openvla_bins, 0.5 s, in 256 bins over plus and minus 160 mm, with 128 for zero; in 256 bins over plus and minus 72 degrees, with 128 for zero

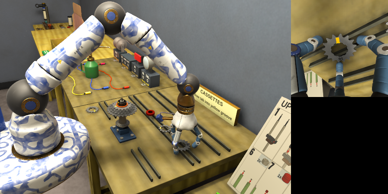R 139 181 923, -2 89 46, 53 -38 75, 77, tips 0 -46 147, 41 23 146, -40 24 146. Base. Camera 603, 2 -89 -46

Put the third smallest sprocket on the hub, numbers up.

128 128 128 128 128 128 97 128 130 128 125 126 128 131 126 128 128 128 128
